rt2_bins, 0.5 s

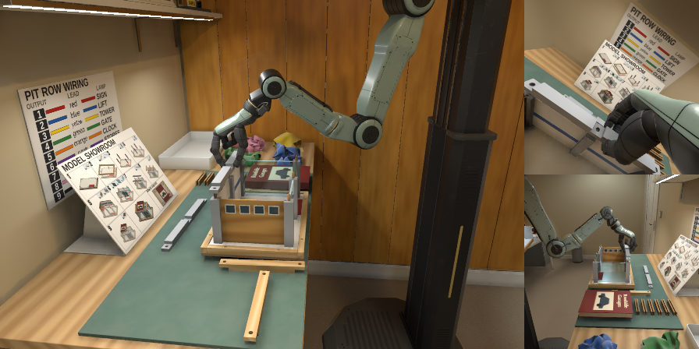R 605 162 211, 2 3 -100, 100 -8 2, 18, tips 19 39 148, 31 76 150, 9 76 149, -14 52 67. Base. Camera 431 1238 581, 7 -93 -36, -100 -6 -3

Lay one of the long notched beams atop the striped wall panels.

0 128 128 123 128 128 128 248 128 128 128 128 128 128 128 128 128 128 128 128 128 128 128
